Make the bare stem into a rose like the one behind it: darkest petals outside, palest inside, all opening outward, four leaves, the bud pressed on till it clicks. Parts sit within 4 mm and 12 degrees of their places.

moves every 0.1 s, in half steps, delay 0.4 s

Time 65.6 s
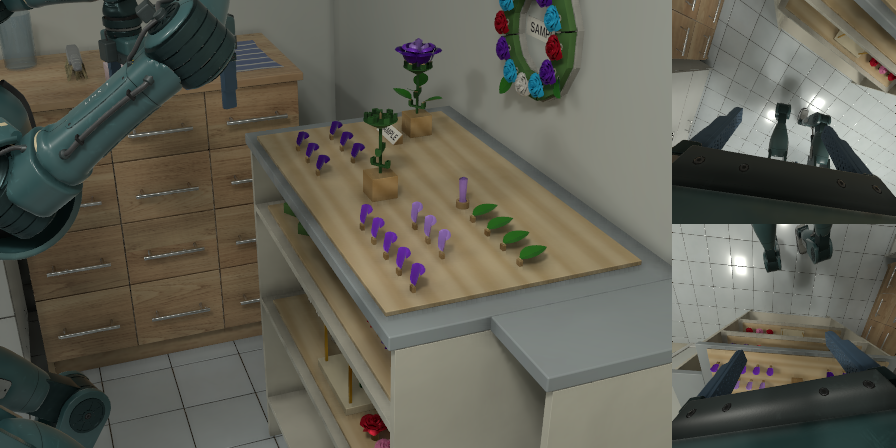C526 R447607581500600499440501580110e453565508 L400631645500600500561500421110e331587673

hold
B503500498
B512501493
B525502486
B538503480
B548503474
B557504469
B563504466
B566504464
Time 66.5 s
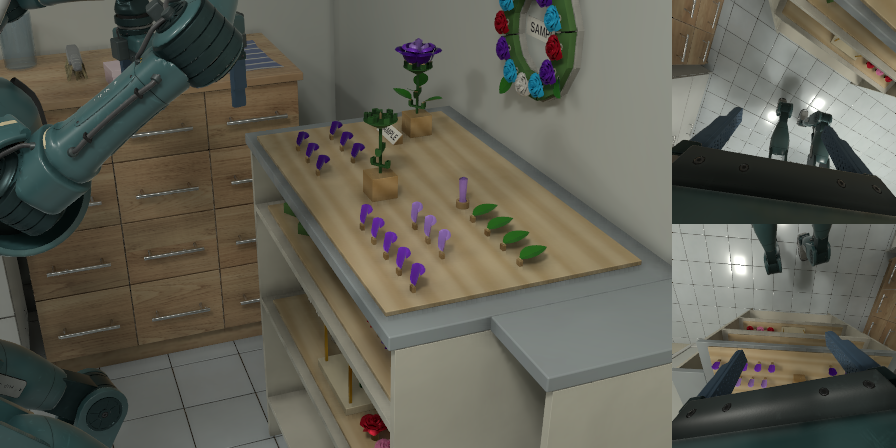C526 R452607583500600499442501581110e456565509 L408631648500600500559500419110e337587676

B566503464
B564503464
B559503467
B552503471
B543503477
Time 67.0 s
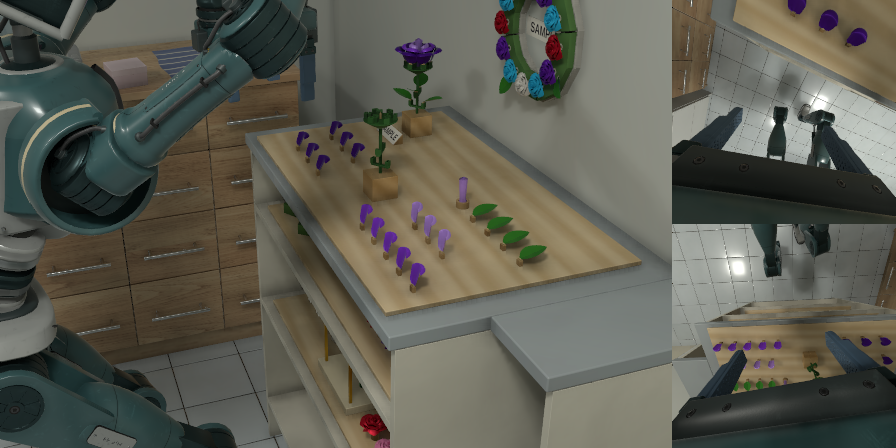C526 R481607590500600499452501588110e474565516 L444631661500600500549500413110e375587695

B532502482
B520502489
hold
hold
hold
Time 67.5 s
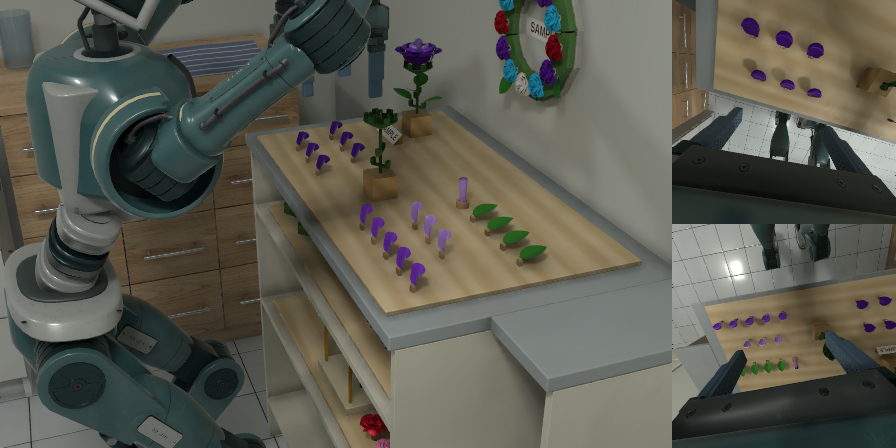C526 R507607594499600499461500592110e493565521 L477631667499600500539500408110e415587710

hold
hold
hold
hold
R506480500500516500460 L500484504500500500460
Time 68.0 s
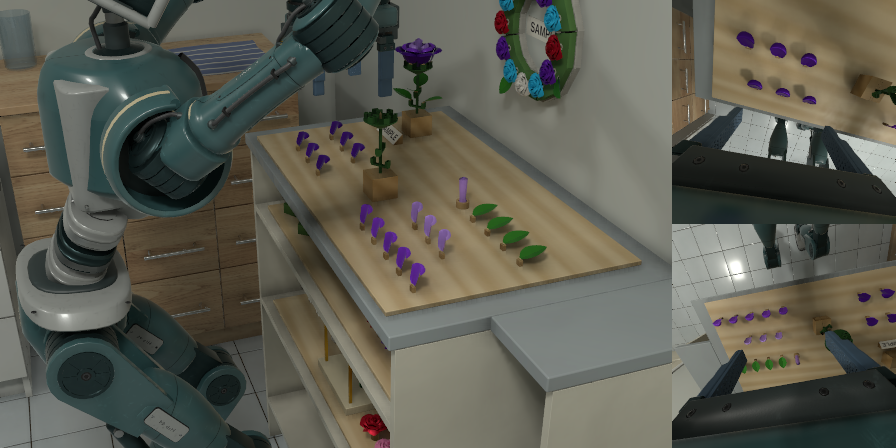C526 R509607594500600499463500593110e496565521 L481631668500600500538500407110e422587712

R518464503500536498460 L499468514500502500460
R552476508500566496460 L495460540500502500460
R585506511500590494460e500492528 L493464570500502500460
R597538513501606492460e505498535 L493480594500504500460
R589558511499612492465e509502537 L490500604500504500468
R580570508497614492500e513508541 L488518603500504500500
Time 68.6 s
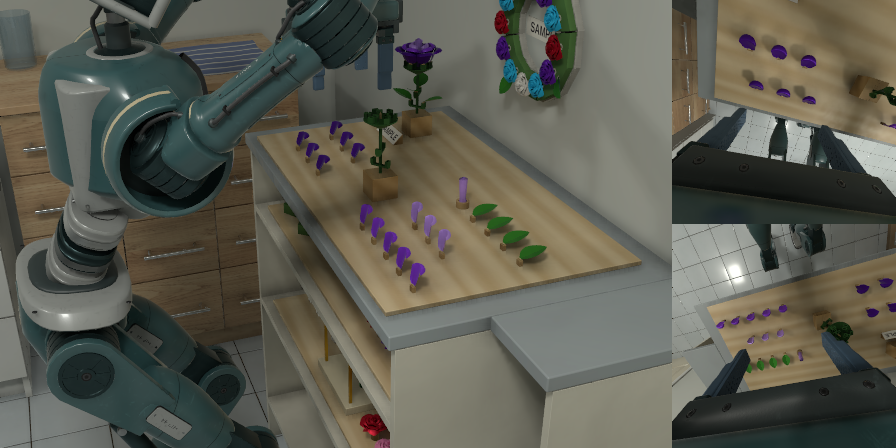C526 R511604594500600499474501597096e495564523 L481628669500600500537500407096e421586712

R574574508496614494500e514512547 L491530596500504500500
R566574507496614496500e518522552 L494536574
R560576507494614496500e528538550 L496536550502502500500
R556578506492616497500e537554547 L498524524
R552582506492616499500e537562547 L499512508
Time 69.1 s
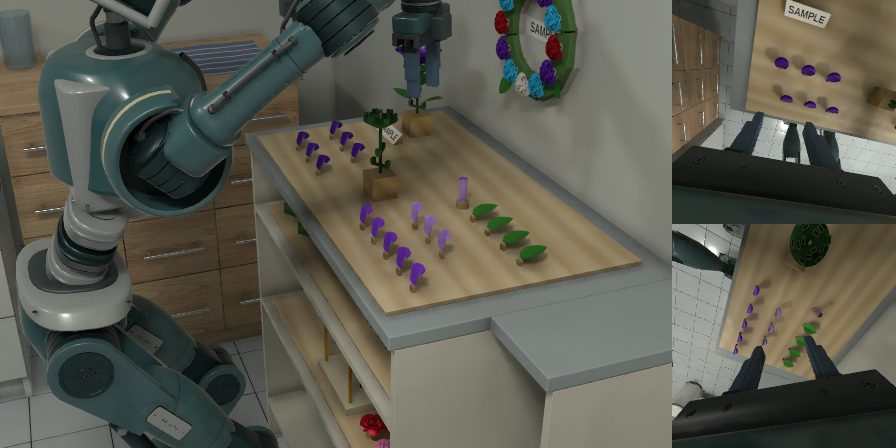C526 R533613596504600495562501578051e497563532 L479624692500600499535499406051e411590717

R548586506494614502500e537572547
R544594505494614504500e533580545
R540602507494612504500e527582542
R535604509494606504500e523590536
R524590506496584504500
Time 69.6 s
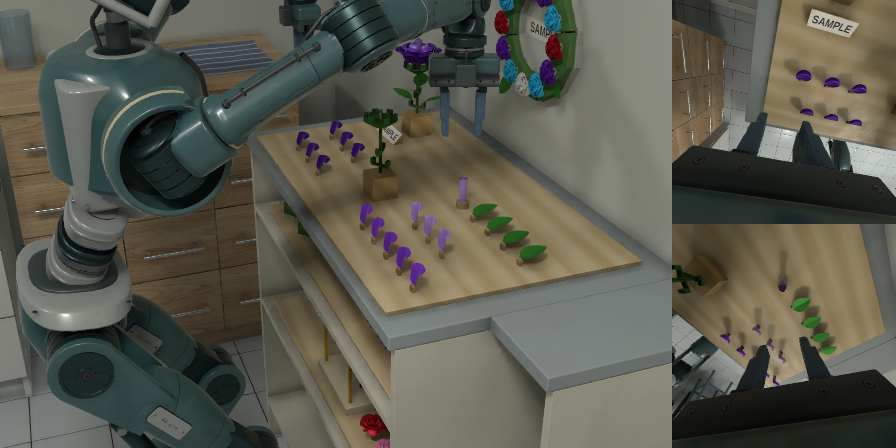C526 R548633598497599486599501486043e505575545 L477631704500600500533500406046e406595719

R512568503500558504500
R504538502500532502500
R502516502500514500500
R500504502
hold
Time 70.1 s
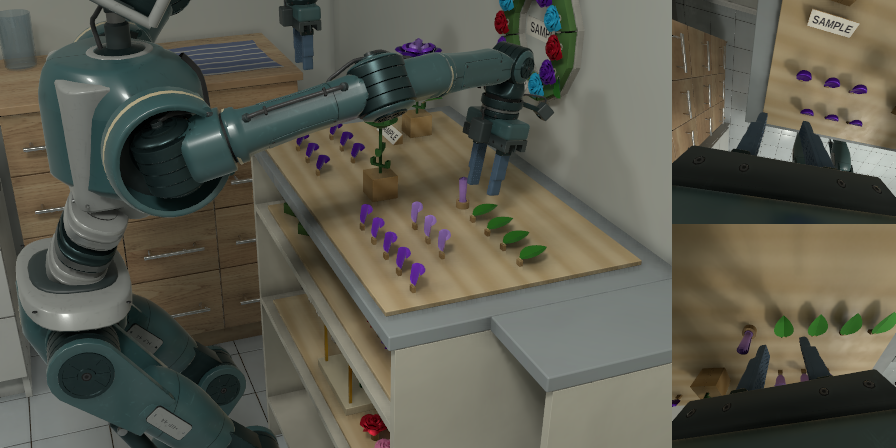C526 R558660600481598491542500409043e512598556 L478632704500600500533500406046e406595719

hold
R500512496
R500522496498498500500
R500522496
R500510500
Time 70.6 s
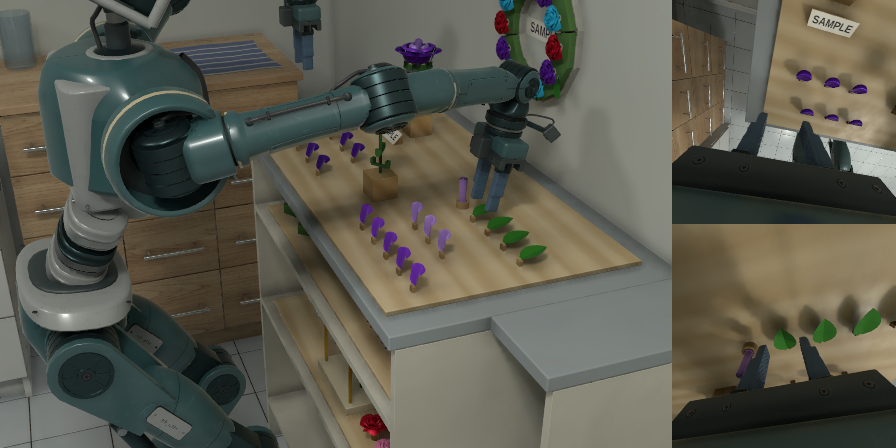C526 R558664600480598493532500405043e512600556 L477631704500600500533500406046e406595719

hold
hold
R500502498500500500482
hold
R500500500
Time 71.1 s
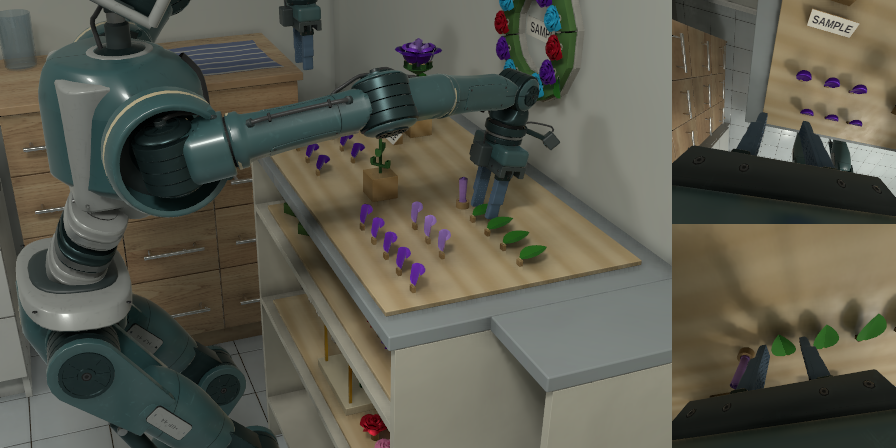C526 R558668599480598492533499406043e513601556 L477632704500600500533500406046e406595719

hold
hold
hold
hold
R500494500
